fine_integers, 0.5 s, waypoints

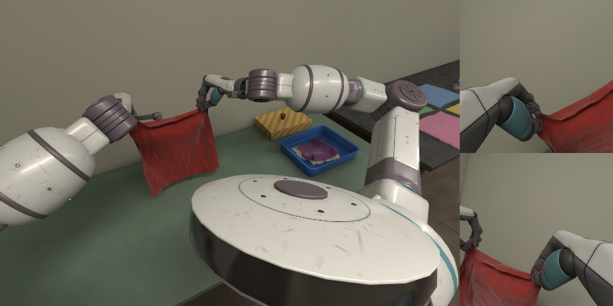R 744 -158 394, 47 41 -78, 86 -3 51, 0, tips 19 52 153, 26 65 155, 6 61 155. L 789 85 394, 49 -8 -87, -86 14 -50, 0, tips 22 -50 151, 31 -70 154, 6 -69 153. Base. Camera 83 150 773, 64 -40 -65, -57 -82 -5
74432,-15835,39399,19498,21366,10070,0,1916,5168,15267,2591,6534,15535,567,6146,15472,78942,8484,39364,-17824,20975,-5566,0,2245,-4997,15120,3079,-6965,15416,648,-6923,15309,0,0,0

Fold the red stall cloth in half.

74430,-15826,39403,19506,21354,10054,93,2477,7750,14228,2888,4343,14618,661,5312,15011,78933,8504,39384,-17829,20975,-5569,0,2394,-6902,14350,2942,-5481,14794,667,-6357,15035,-12,-6,0
